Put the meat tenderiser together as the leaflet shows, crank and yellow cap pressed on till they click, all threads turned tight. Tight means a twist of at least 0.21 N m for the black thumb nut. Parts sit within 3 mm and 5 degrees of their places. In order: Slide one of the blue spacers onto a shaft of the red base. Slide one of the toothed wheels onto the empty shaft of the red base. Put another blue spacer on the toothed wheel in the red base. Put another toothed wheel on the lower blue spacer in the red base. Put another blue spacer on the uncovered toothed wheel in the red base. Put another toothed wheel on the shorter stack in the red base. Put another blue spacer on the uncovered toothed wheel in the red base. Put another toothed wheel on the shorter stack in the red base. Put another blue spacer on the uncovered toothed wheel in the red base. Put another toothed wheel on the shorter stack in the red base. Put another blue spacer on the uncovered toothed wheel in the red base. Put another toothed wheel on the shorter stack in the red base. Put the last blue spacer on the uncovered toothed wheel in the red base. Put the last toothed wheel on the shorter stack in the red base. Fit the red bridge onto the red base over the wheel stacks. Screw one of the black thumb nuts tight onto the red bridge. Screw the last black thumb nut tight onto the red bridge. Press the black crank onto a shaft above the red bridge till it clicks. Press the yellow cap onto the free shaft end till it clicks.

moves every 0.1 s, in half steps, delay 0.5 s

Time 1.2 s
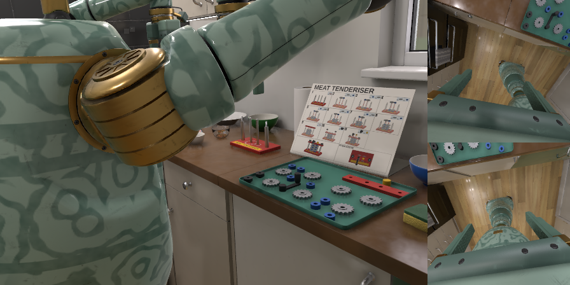C516 R506527429500600500562500421110e543485369 L462521514499600500562501421110e393486511

hold
B501501500
B503504501
R500500500 L500500500 B505509503
B508514504
B510519505
B513523506
B515527507
B518530508
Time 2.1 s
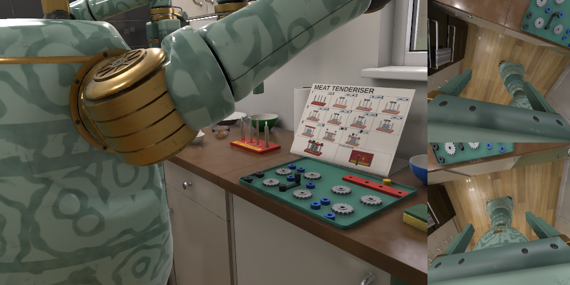C516 R506527430500600501562501421110e543485369 L462521515499600501562501421110e392486512

B520534509
B521537510
B523541511
B524543512
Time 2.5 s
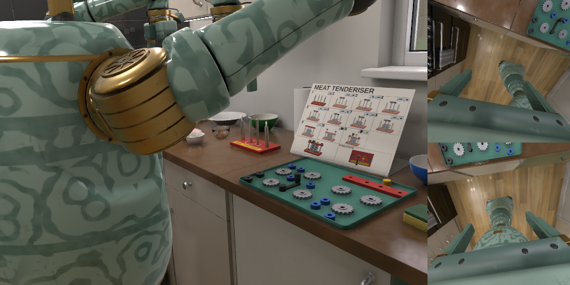C516 R504527441500600500563500422110e542485380 L458521526499600501563501422110e389486520

B526546513
B527548513
B528549513
B528550514
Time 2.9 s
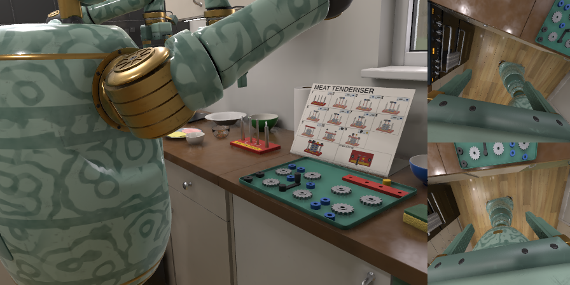C516 R500527461500600500565500424110e540485399 L452521544499600500565501424110e383486536

B529551514
B529551514
B529551514
B528551513
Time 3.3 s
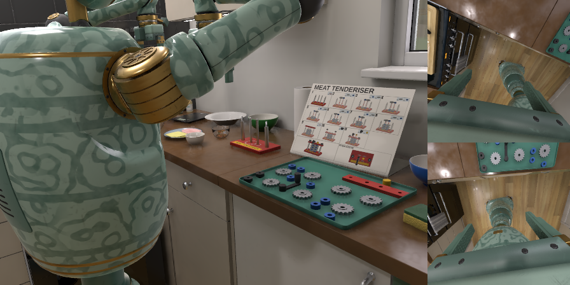C516 R493527486500600500568500427110e536485426 L442521567499600500568501427110e374486556

B528550513
B527548513
B526546513
B525544512
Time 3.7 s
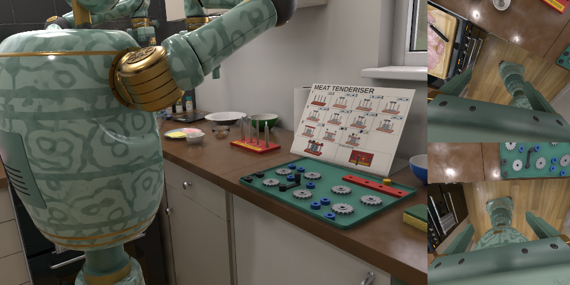C516 R485527514500600500571500430110e530485455 L430521593499600500571501430110e363486578

B524541511
B522539510
B520536510
B518532509
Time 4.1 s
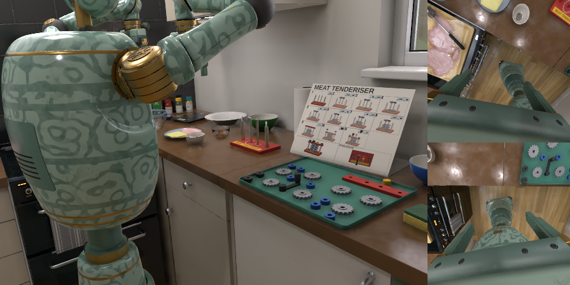C516 R476527540500600500574500432110e524485483 L418521617499600500574501433110e352486600

B516527508
B514523506
B511520505
B509516504
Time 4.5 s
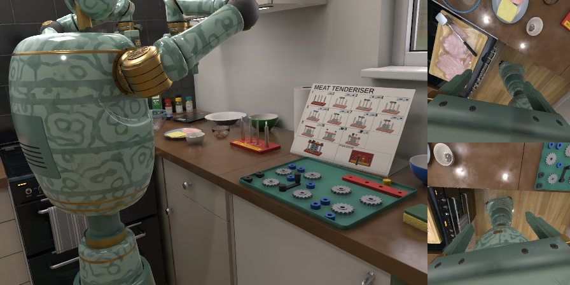C516 R468527562500600500576500435110e517485507 L408521636499600500576501435110e342486618

B506511503
B504506502
hold
hold
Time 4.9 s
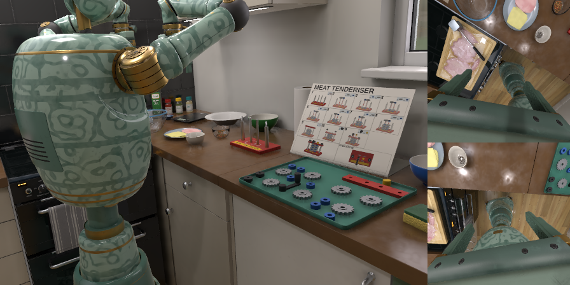C516 R463527575500600500577500437110e512485523 L400521649499600500577501437110e334486629

hold
hold
hold
hold
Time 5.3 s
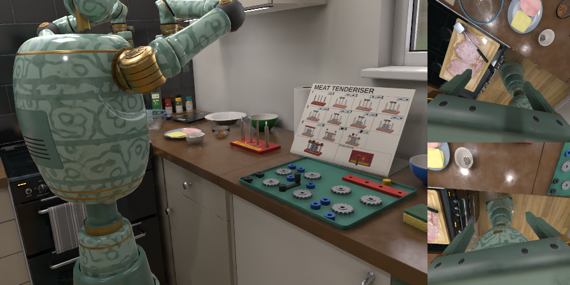C516 R460527581500600500578500437110e510485529 L397521653499600500578501437110e331486634

hold
hold
R500506500e500500498 L500506500e500504500
R500520500e500508496 L500520500e500514500
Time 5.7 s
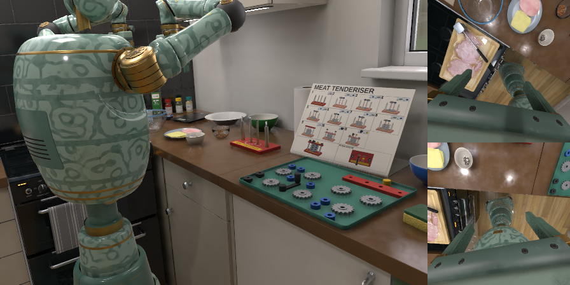C516 R460527580500600500578500437110e510485530 L398521653499600500578501437110e331486634

R500534500e502520498 L500536500e500528500
R502546500e504532502 L500548502e498538502
R500550502e504536504 L500550502e498540504
R500544500e504534504 L500544500e500536502
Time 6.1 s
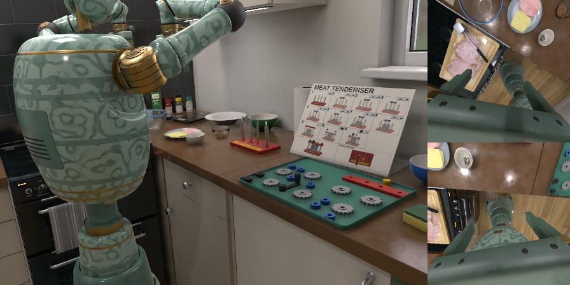C516 R460527580500600500578500437110e510485530 L398521653499600500578501437110e331486634

R500540498e504536504 L500540498e500534500
R500542498e507540505 L500540498e500532500
R500540500e505538505 L500540498e500528498
R500540500e505536505 L500540498e500526496
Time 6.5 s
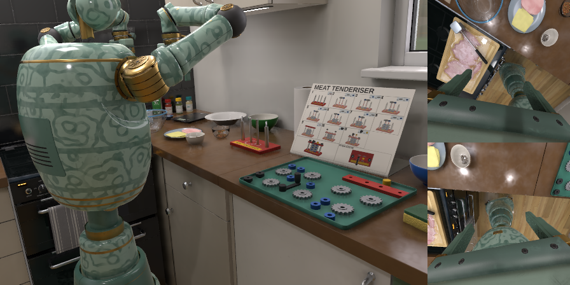C516 R461536580500600500578500437110e511490529 L398530653499600500578501437110e331491635

R498540498e507538505 L500538498e499524494
R498530496e505534505 L498530498e499520492
R498518496e502522502 L498518498e499512490
L498504496
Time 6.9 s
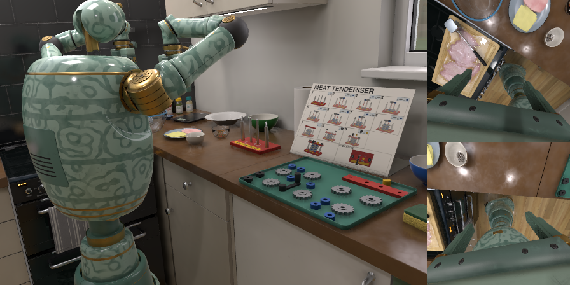C516 R461545581500600500578500437110e512498530 L398539653499600500578501437110e330499635

R498498498
hold
hold
hold
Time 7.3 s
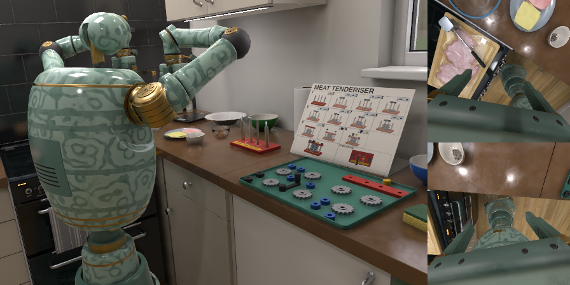C516 R461553580500600500578500437110e513506531 L398547653499600500578501437110e330504634

R527502477500508500460 L486500486509500493500e470522498
R557502453500516500460 L470498467516500486500e441546495
R575500437500518500460 L456498451520500484500e429562492
R582500430500518500461 L451498447520500484500e430568488
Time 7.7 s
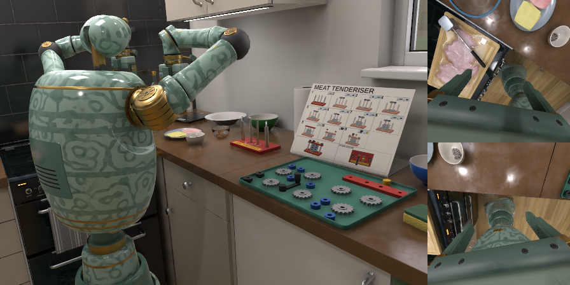C516 R460553580500600500578500437110e513506531 L397547653499600500578501437110e330504633

R586502429500520500500 L457498457520500484500e442568489
R588502429498520498500 L466498466518500486500e454556487
R588500429498520498500 L482498480511500493500e477532495
R588500427498520498500 L493500493504500498500e496510498
